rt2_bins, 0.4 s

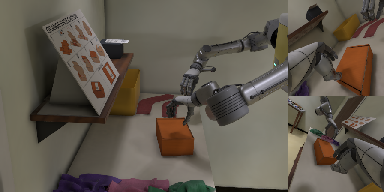R 444 -370 176, 21 36 -91, 45 79 42, 24, tips 15 30 134, 24 71 135, 6 71 135, -11 71 131. L 521 -76 168, 20 -18 -96, -73 63 -27, 52, tips 13 -17 134, 25 -85 135, 6 -84 135, -11 -85 131. Base. Camera 673 1338 803, 0 -94 -35, -100 -1 1

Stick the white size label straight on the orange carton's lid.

0 128 128 128 128 128 128 195 128 128 128 128 128 128 128 128 128 128 128 128 143 140 126 117 117 75 127 128 128 128 128 128 128 128 128 128 128 128 128 128 128 128
